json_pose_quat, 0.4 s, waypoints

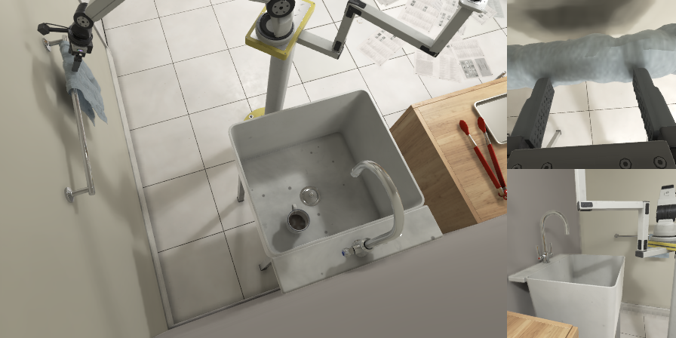R 519 -552 1000, 40 -40 -82, -70 -71 0, 66. Camera 918 296 1943, -32 -13 -94, -45 89 3
{"arm": {"position": [0.519, -0.552, 1.000], "rotation": [0.115, 0.882, -0.364, 0.277], "gripper": 0.066}}

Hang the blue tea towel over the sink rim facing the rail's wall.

{"arm": {"position": [0.524, -0.555, 0.998]}}
